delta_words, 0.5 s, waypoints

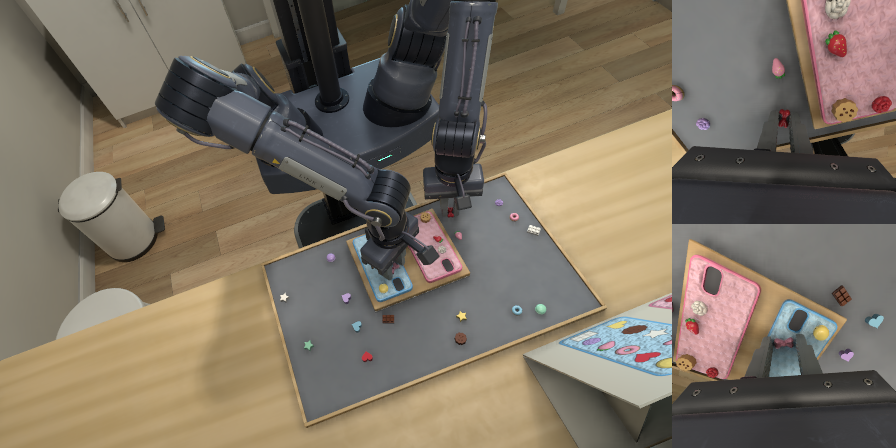R -17 790 421, 0 100 0, -65 0 -76, 29. L 113 821 563, 0 100 0, -100 0 4, 13. Base. Camera 846, -14 82 55, 99 16 0

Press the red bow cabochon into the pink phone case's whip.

R left 1 up 20 near 2 L left 1 up 20 near 2 ccw 1 close 3 B500500500
